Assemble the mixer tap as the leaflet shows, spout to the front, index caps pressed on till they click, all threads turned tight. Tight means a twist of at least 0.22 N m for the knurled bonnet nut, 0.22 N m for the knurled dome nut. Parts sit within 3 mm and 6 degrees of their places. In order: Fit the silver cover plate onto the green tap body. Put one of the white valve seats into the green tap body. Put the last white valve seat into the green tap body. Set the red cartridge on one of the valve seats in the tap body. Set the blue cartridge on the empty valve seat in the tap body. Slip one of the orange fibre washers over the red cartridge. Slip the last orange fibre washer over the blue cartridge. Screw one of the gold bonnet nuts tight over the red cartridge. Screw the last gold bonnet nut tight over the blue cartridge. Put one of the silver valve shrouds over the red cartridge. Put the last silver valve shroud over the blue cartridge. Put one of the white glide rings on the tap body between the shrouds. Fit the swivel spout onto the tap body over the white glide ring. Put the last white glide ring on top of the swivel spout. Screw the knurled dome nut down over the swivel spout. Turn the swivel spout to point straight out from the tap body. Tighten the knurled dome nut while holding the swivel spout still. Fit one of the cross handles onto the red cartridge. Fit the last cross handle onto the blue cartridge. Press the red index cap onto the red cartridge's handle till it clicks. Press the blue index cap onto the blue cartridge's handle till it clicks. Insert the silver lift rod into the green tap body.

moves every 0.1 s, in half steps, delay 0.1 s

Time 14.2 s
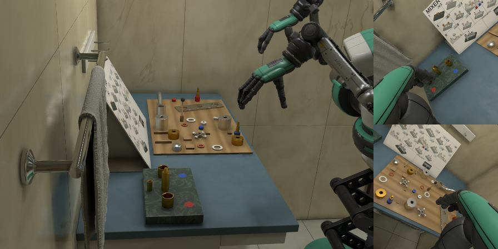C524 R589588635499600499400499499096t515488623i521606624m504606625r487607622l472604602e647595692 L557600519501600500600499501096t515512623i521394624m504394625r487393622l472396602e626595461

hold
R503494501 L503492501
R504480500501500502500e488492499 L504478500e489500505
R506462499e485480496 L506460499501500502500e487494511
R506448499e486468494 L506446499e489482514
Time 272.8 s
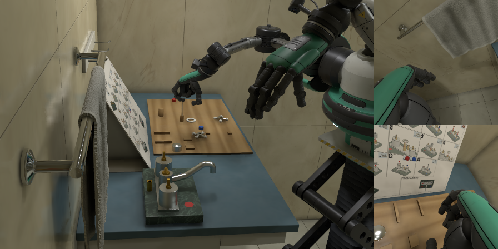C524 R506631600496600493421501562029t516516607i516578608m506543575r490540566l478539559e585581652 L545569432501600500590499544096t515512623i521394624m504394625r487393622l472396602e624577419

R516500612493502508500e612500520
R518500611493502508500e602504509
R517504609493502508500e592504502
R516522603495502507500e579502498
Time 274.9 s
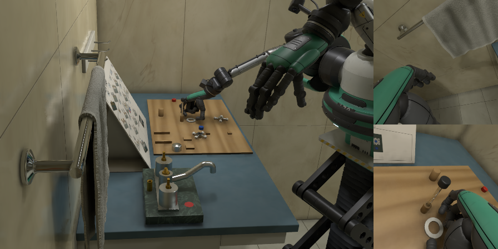C524 R512665643487598484423500563029t516516607i516578608m506543575r490540566l478539559e614584656 L545569432501600500590499544096t515512623i521394624m504394625r487393622l472396602e625577419

R500512500
hold
hold
Rt500502500i500497500
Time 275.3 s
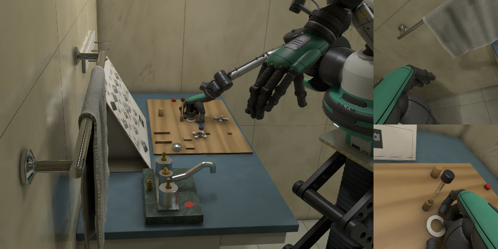C524 R512667643487598484423500563029t516517607i516578608m506543575r490540566l478539559e613585656 L545569432501600500590499544096t515512623i521394624m504394625r487393622l472396602e625577419

Rt501508500i501492500
Rt501512500i501488500
Rt501511500i501488500
Rt500503500i500500499
Rt499499499i500498498m500500498r500500499
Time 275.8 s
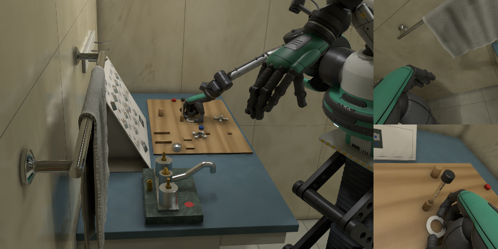C524 R512667643487598484423500563019t517522607i517570608m506543575r490540566l478539559e613585656 L545569432501600500590499544096t515512623i521394624m504394625r487393622l472396602e625577419

Rt500501498i501496497m500500497r500500497l501500497
Rt499500499i500496499m500500497
Rt500503500i501495500m500500497r500500497
Ri501495499m500500497r500500497l501500498
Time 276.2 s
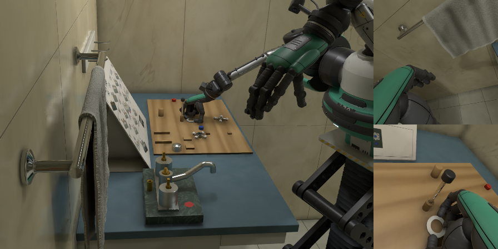C524 R512667643487598484423500563020t517522606i517570607m506543572r490540563l479539557e613585656 L545569432501600500590499544096t515512623i521394624m504394625r487393622l472396602e625577419

Rm500500497l501501498
R502502499t499503499m500500497r500500497l500501498
R502490499
R500474500m500500497r500501497l500500498e511500499
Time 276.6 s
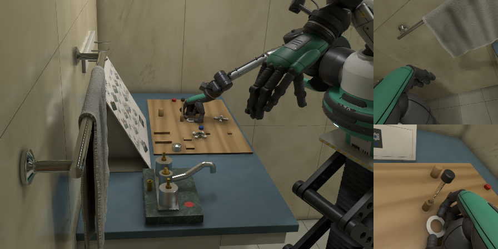C524 R512667643487598484423500563020t517522606i517570607m506544568r490540560l479540554e613585656 L545569432501600500590499544096t515512623i521394624m504394625r487393622l472396602e625577419

R498450501e520496499
R500430500t500503499m501500497l500501498e521488499
R502416499e523484498
R500412496m500501498r499501499e523488498
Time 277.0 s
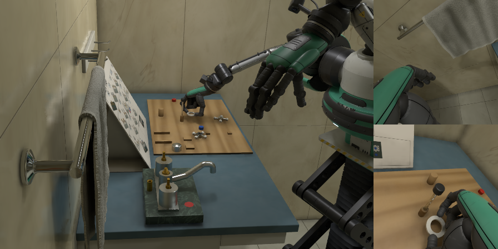C524 R512658643487598484423500563020t517522607i517570608m506544565r490541558l479540552e617584656 L545569432501600500590499544096t515512623i521394624m504394625r487393622l472396602e625577419

R496414482
R493422463
R491442435r500501499l500501499
R488464410
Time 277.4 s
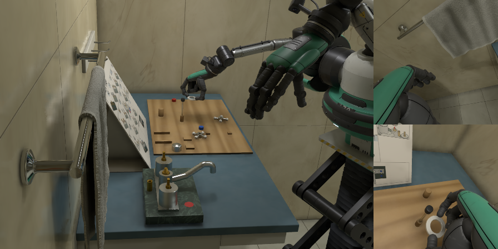C524 R512640640486598484423500563020t517522607i517570607m506545563r490541557l478541552e620581656 L545569432501600500590499544096t515512623i521394624m504394625r487393622l472396602e625577419

R485484396
R484496392e424510499
R484500392
R484500392
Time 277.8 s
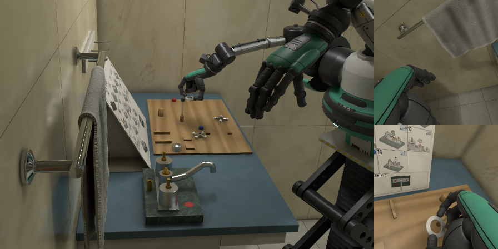C524 R509636619487598484423500563020t517522607i517570607m506545563r490542556l478542551e608582656 L545569432501600500590499544096t515512623i521394624m504394625r487393622l472396602e625577419

R485500390
R486500392502500499500
R486500392
R486500392
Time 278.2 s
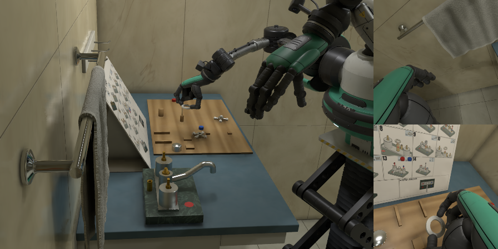C524 R506636597487598484423500564020t517522607i517570607m506545563r490542556l478542551e588582653 L545569432501600500590499544096t515512623i521394624m504394625r487393622l472396602e625577419

R486500392
R486500392
R484500392
R486498392e413496422
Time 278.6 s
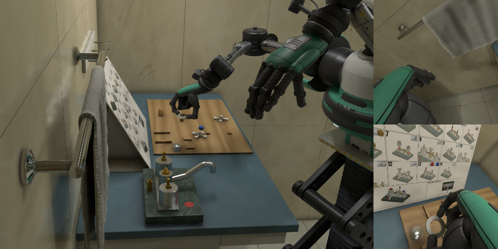C524 R502636574487598484423500564020t517522607i517570607m506545563r490542556l478542551e567584642 L545569432501600500590499544096t515512623i521394624m504394625r487393622l472396602e625577419

R486498392e421496414
R483498391e428498406
R486502392
R486500392
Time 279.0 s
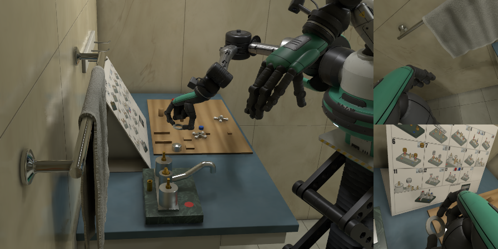C524 R499636551487598484423500564020t517522607i517570608m506545563r490542556l478542551e549583624 L545569432501600500590499544096t515512623i521394624m504394625r487393622l472396602e625577419

R486498392
R485498390
R484498392e472498396
R485500394499498503500e481496396
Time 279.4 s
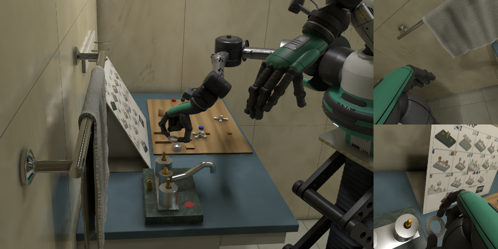C524 R496636528488598484423501564020t517522607i517570607m506545563r490542556l478542551e540585603 L545569432501600500590499544096t515512623i521394624m504394625r487393622l472396602e625577419

R485502399e489500399
R489506408
R493518439
R496524473
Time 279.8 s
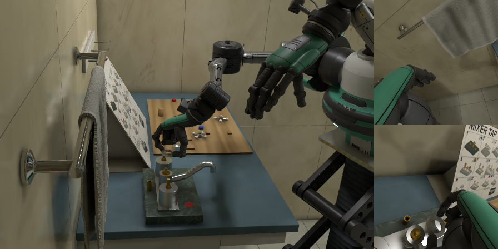C524 R493637506487598484422500563020t517522607i517570607m506545563r490542556l478542551e537585582 L545569432501600500590499544096t515512623i521394624m504394625r487393622l472396602e625577419

R497520495
Rt500502498i500496499r500501500l500500501
Rt500501499i500497500m500500502r500500502l501499502
Rm500500503r500500503
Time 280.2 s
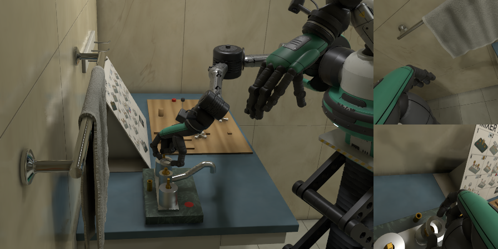C524 R492640503487598484422500563020t517522607i517570608m506545563r490542556l478542551e537587578 L545569432501600500590499544096t515512623i521394624m504394625r487393622l472396602e625577419

R501500502m500500504r500499503l501499502
R500510500
R500518500500502500500
R500522500
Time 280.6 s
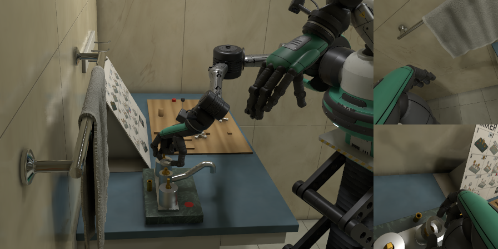C524 R492641503487598484422500563020t517522607i517570608m506544567r490541559l479541554e537587578 L545569432501600500590499544096t515512623i521394624m504394625r487393622l472396602e625577419

R500520500
R500522500
R500522500
hold
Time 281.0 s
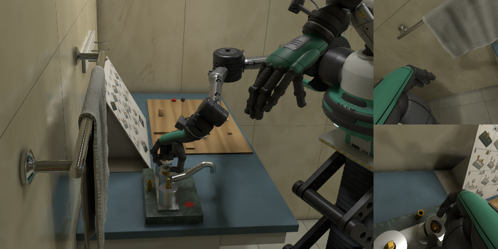C524 R492646503487598484423500564020t517522607i517570608m506545567r490541560l479541554e537589577 L545569432501600500590499544096t515512623i521394624m504394625r487393622l472396602e625577419

R500504500
hold
hold
Ri500498500
Rt501500500i500499500
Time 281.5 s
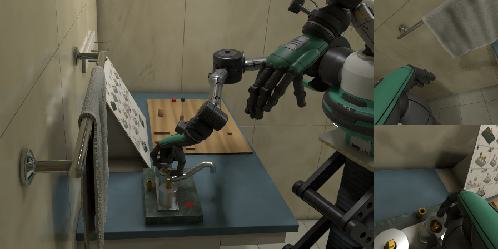C524 R492648503487598484423500564020t517522607i517570608m506545567r490541560l479541554e537590577 L545569432501600500590499544096t515512623i521394624m504394625r487393622l472396602e625577419

Rt500499500i500501500
Rt500498500i500502500
Rt499497500i499504500
Rt499497500i499505499m500499503r500500502l500500502
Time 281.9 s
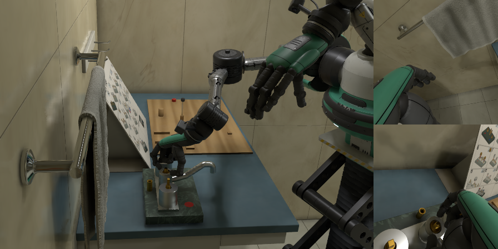C524 R492648503487598484423500564021t518521606i517571609m506545567r490541560l479541554e537590577 L545569432501600500590499544096t515512623i521394624m504394625r487393622l472396602e625577419

Rm500499505r500500503
Rm500499505r500500503
R502492499m500500504l500500502
R502478499r500500502
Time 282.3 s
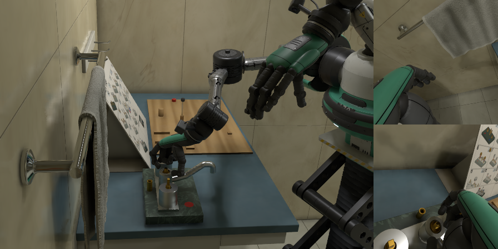C524 R492648503487598484423500564026t517518607i516576608m506543572r490541562l478541556e537590577 L545569432501600500590499544096t515512623i521394624m504394625r487393622l472396602e625577419

R500458500r500500502l500500502e497476504
R501438502e497468504
R501436502r500499501e498470501
R500450500r500499501l500499501
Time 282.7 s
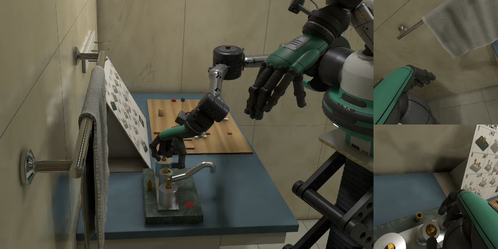C524 R492640503487598484423500564026t517518606i516576608m506543574r490541564l478541558e537586578 L545569432501600500590499544096t515512623i521394624m504394625r487393622l472396602e625577419

R500472500r500499501
R500488500
R500496500l501499501
hold
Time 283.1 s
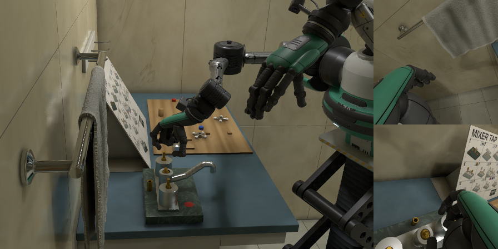C524 R492633503487598484423500564026t517518606i516576608m506543574r490540566l478540559e537583578 L545569432501600500590499544096t515512623i521394624m504394625r487393622l472396602e625577419

hold
Rt500500501i500501502m500500501
Rt501496508i500507510m499501511
Rt503486515i501518516m499510532
Rt499476515i505524513m499539546
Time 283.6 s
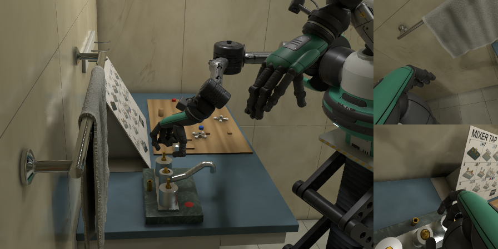C524 R492633503487598484423500564032t517516612i516582615m506543582r490540566l479539560e537583578 L545569432501600500590499544096t515512623i521394624m504394625r487393622l472396602e625577419

Rt498477508i507519505m501559536
Rt500485501i504507501m501550516
Rt499494500i503503500m501524502
Rt498497500m501509500
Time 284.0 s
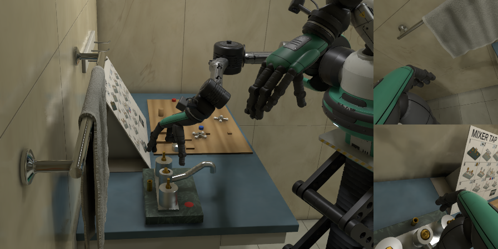C524 R492633503487598484423500564096t517490623i522604625m506602626r490540566l479539560e537583578 L545569432501600500590499544096t515512623i521394624m504394625r487393622l472396602e625577419

Rm500503500
Rt499499500
R499494503500498500500t500505501i500494501m500494500
R500482509500494500500t500511502i500489501m500488500
R501480524502482499500t500514501i501490500m500489500
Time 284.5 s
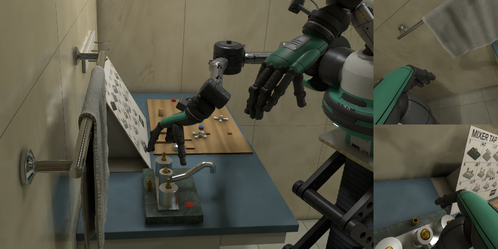C524 R492632503487598484423500563096t515489623i523602626m506604626r490540566l479539560e537583578 L545569432501600500590499544096t515512623i521394624m504394625r487393622l472396602e625577419

R504488545504464500500t500511500m500489499
R506496564506448499500i500494499m500488500
R507498574505440497500i500490500m500488500
R506498577505438497500t500502498i500489500m500490500e528492622
